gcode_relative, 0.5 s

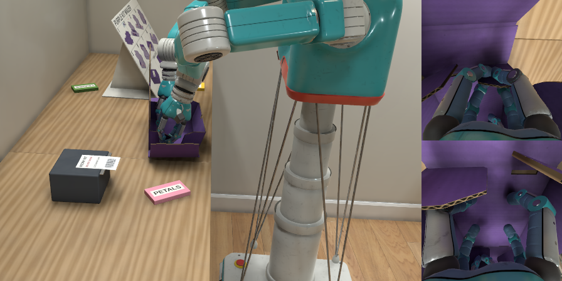R 434 11 821, -4 22 -97, -81 57 16, 59, tips 0 -36 123, 36 0 123, 0 36 123, -36 0 123. L 434 170 838, 32 7 -95, 55 80 24, 0, tips 0 5 123, 7 0 123, 0 -8 122, -10 0 123. Base. Camera 282 1343 1433, 2 -89 -45, -100 -5 6

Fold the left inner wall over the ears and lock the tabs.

T1 G91 G1 X-6.1 Y-6.0 Z2.7 A-0.2 B-0.1 C-2.4 S64.0
T2 G91 G1 X0.5 Y-5.9 Z-0.1 A0.3 B-0.2 C-2.2 S0.0
T2 M100 (index) -0.3 0.0 0.9
